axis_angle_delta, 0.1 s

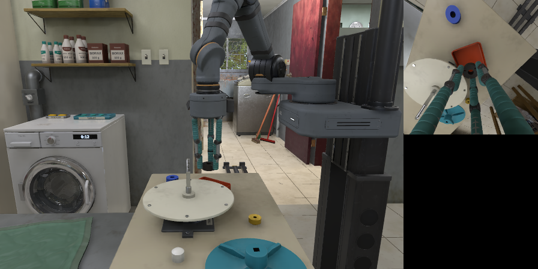R 415 179 93, -1 -1 -100, -23 -97 1, 36. Camera 435 942 350, 0 -98 -22, -100 0 -1

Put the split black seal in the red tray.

position: 0.0 0.0 -2.3; rotation: 0.12 -0.04 -0.99 2.0; gripper: 0.1
